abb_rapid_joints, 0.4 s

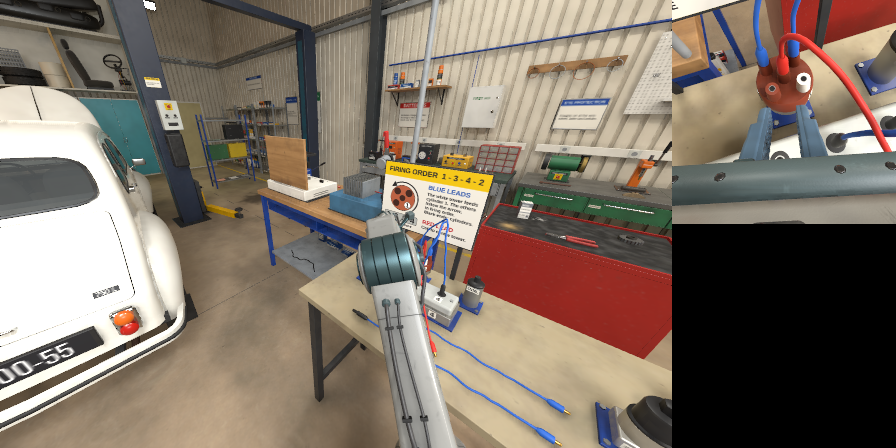R joints -13 41 -27 73 -27 44 71, 749 -168 186, 37 -61 -70, -86 -51 -1, 23. Torso joints 432. Base. Camera 15 147 655, 90 -3 -43, -4 -100 0
MoveAbsJ [-12.8,41.0,-27.2,72.9,-27.0,43.7,70.8], vmax, fine, tool0;
g_MoveTo 23.1;
Set_torso [431.6];
Set_base [0.0,0.0,0.0];

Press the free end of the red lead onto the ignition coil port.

MoveAbsJ [-21.7,36.2,-30.1,81.1,-29.9,45.2,77.0], vmax, fine, tool0;
